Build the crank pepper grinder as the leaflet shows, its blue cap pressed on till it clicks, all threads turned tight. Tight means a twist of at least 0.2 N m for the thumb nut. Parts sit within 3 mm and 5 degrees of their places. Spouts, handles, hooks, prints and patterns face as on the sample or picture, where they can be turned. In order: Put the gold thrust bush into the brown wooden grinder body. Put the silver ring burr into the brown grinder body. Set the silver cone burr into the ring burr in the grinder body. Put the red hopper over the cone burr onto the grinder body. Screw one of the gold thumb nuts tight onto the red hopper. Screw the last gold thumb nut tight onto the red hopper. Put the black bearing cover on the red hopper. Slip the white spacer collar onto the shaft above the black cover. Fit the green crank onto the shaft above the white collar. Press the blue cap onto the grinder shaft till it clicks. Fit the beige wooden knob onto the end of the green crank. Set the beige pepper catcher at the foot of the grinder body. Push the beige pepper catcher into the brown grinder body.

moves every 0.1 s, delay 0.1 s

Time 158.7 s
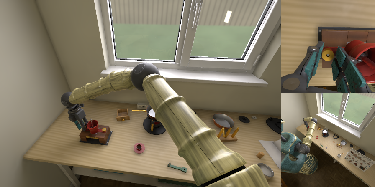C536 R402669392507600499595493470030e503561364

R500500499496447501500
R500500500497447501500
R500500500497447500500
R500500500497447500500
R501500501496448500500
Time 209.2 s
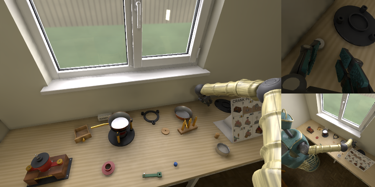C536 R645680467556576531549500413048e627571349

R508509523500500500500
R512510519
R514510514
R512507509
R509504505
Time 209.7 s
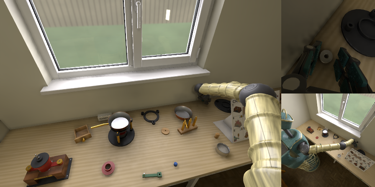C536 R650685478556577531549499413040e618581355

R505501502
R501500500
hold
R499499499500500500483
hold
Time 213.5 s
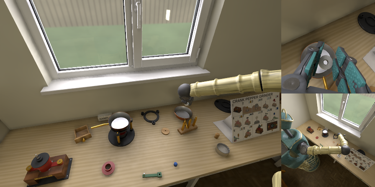C536 R584649432538576553582500443030e640546333

R447474481499488500500
R446474481499488500500
R446474481500488500500
R447474481500488501500
R447474481500488501500
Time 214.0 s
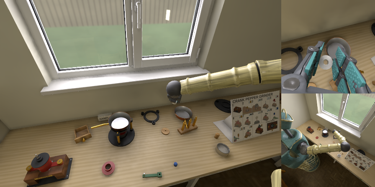C536 R555635422525576560592499462030e634537335

R448474481499489500500e482484507
R447475481499489500500
R447475481500489500500
R448475481500490500500
R451477482500491500500
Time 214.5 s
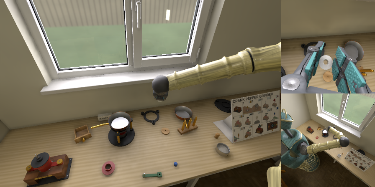C536 R527621411512576563598499482030e624527339

R456480485500492500500
R464484488500494501500
R474488491500496501500
R484492494500497500500
R493497497
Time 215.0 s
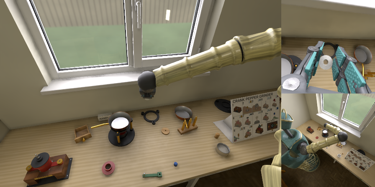C536 R508612405505576564600500493030e612518342

hold
R500500501
hold
B497500504
B488500516
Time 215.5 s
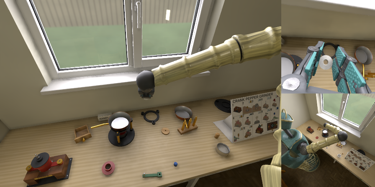C536 R507612405505576564600499494030e610518343

B476499533
R498498496 B465498550
R496497496 B457497562
R496498498 B451497568
B449496570
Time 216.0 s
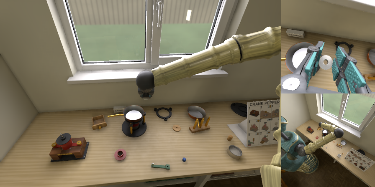C536 R507612405505576564600499494030e613518342

R501500499 B451497567
B457497558
B465498546
R501501502 B476499531
B489499513
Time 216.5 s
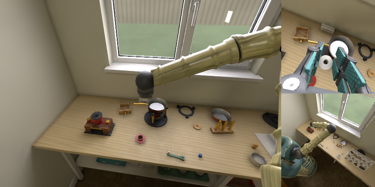C536 R507612405505576565600499493030e611517344

R503501501
hold
hold
hold
R489502499500498500500
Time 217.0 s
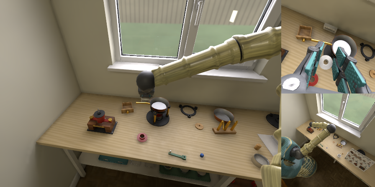C536 R507612405505576564600499494030e610518342

R479507501500496500500
R468511503500493500500
R459512502500490500500
R451514501500487500500
R446516501500485501500
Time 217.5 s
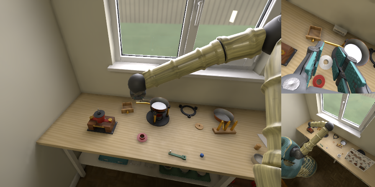C536 R492617405497577564600499506030e601519348

R443517502500483501500
R442517503500482501500
R442517502500482501500
R442517501500482501500
R443517502501483501500
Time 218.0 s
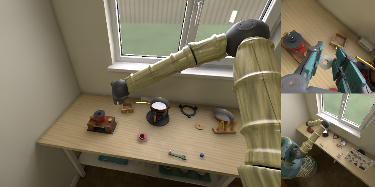C536 R461626407477577560593500536030e581524358

R444517502501484500500
R450515502500486500500
R457512501500490501500
R468509501500493501500
R478506501500495501500
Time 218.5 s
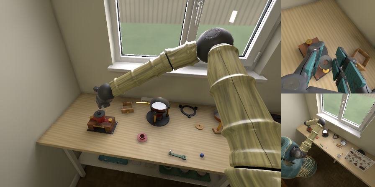C536 R435634408464577553582500557030e561531365

R488503500
R495501499
hold
hold
hold
R501500501
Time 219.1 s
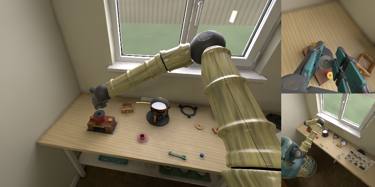C536 R430636408461576552580500559030e556533366

R502500501
hold
R501501500
hold
hold
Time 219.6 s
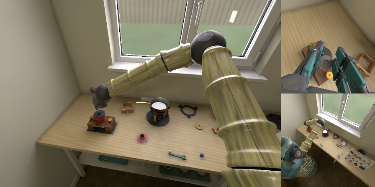C536 R431636408462576552580500559030e557533366

hold
R498499500
R496500502
R495501503
R495501503
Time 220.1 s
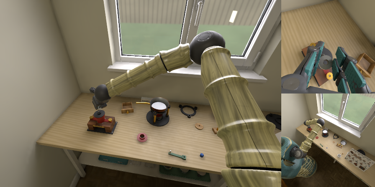C536 R430636409462576552580500559030e556534366

R496500503
R496500502
R495500502
R494501503
R494501503
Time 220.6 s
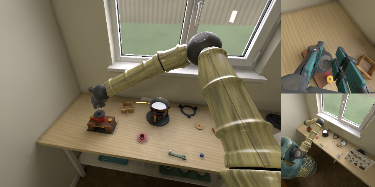C536 R428636411462576552580500559030e554534366

R494501502
R496502502
R498503502501500499500
R499504501
R499505500500500500500
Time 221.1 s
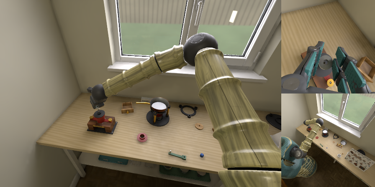C536 R426638412462576552580499559030e551535367

R499506500
R500506500
R500505500
R500505500
R500505500
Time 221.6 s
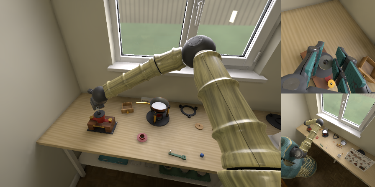C536 R425641412462576552580500559030e551537367

R500505500
R500505500
R499506499
R499506499
R500506500
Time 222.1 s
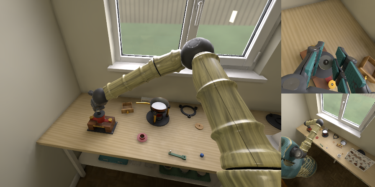C536 R425644412462576552580500559030e550539368

R500505500
R500505500
R500505500
R500505500
R500505499
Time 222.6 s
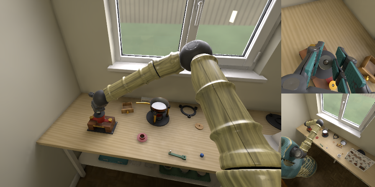C536 R425647412462576552580500559030e550542369

R500506499
R500506500
R500505500
R500500499 B500500500
hold
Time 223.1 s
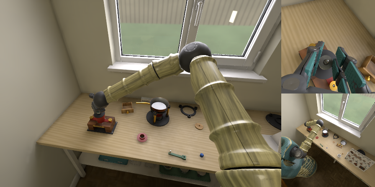C536 R425649412462576552580500559030e549543369

R499500500
hold
hold
hold
R500500500500500500513
hold
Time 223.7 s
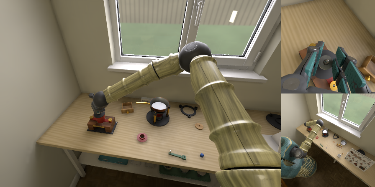C536 R425648412462576552580500559030e549543369

hold
hold
R500495499
R500486499
R502476499
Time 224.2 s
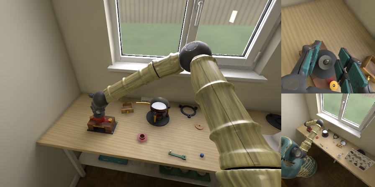C536 R425647412462576552580500559043e549542369

R507467497499499499500
R518470491498498498500
R536483484497496498500
R550497479496495497500
R555505477495494496500
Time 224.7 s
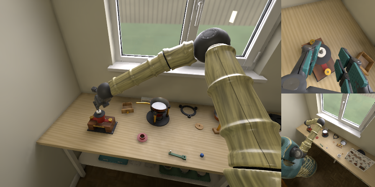C536 R437635407462579548578499563043e559531365

R554509476495493495540
R553512476494492495540
R553513476494492494540
R554515477494491493533
R554515477493491493500
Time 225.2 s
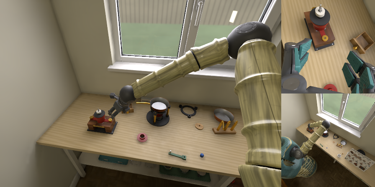C536 R465640394463586536569499573090e584526358

R554516477493491492500
R553516476494490492500
R553516476494490491500e536499484
R554517477494491491500
R554517477494491491500
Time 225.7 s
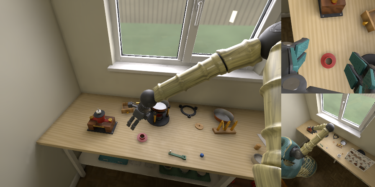C536 R494648381470593520554499584090e603523350

R553517477495491491500
R553518477495492491500
R553518476495492491500
R553518477496493491500
R553517477496494491500
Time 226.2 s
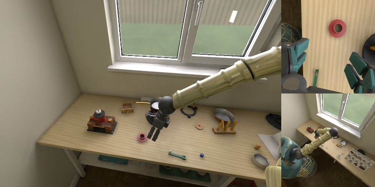C536 R522657369482598508541500591090e621526340

R553517477497495491500
R553517477497496492500
R553518477497497492500e529510478
R550517478498498493500
R544515481498499494500
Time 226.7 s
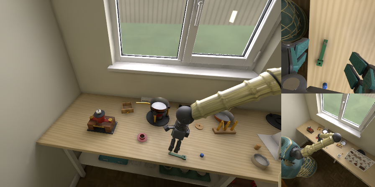C536 R550666357495600502533500594090e637529328

R536512484
R527509488499500496500
R518506492
hold
hold
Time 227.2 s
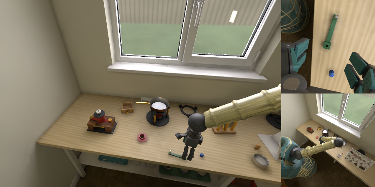C536 R565672350500600500533500594090e648533318

R500500500
hold
R500503499500500500460
R499510499500500500460
R498518498500500500460
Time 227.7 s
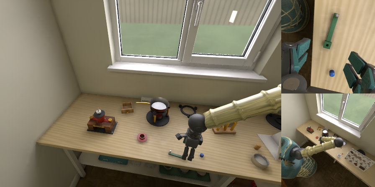C536 R565673350500600500533500595077e648533319

R498525498499499500479
R498527499
R499525499e496517513
R500520499
R500515499
